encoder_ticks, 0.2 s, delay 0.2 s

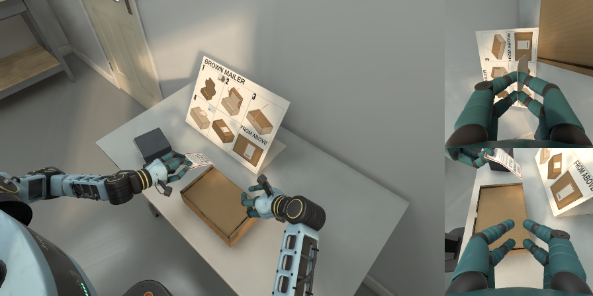R joints 57 38 -48 78 100 -75 31, 568 -107 144, 6 74 -67, 100 -9 0, 12, tips 19 -14 131, 19 14 131, -19 14 131, -19 -14 131. L joints 15 41 -45 135 -19 -67 60, 510 129 157, 95 -8 -31, -31 2 -95, 0, tips 18 3 130, 19 -6 131, -19 -6 130, -19 4 129. Torso joints 647. Base. Camera 259 -343 852, 42 47 -77, 71 -71 -5
2694,2475,1496,2931,3189,1190,2403,12,19,-14,131,19,14,131,-19,14,131,-19,-14,131,2215,2511,1538,3579,1830,1282,2736,0,18,3,130,19,-6,131,-19,-6,130,-19,4,129,647,0,0,2048

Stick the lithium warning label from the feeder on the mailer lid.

2693,2475,1497,2932,3190,1190,2403,13,19,-15,131,19,14,131,-19,15,131,-19,-14,131,2331,2202,1383,3438,1729,1064,2679,0,18,-26,108,19,36,93,-19,34,94,-19,-33,96,647,0,0,2048
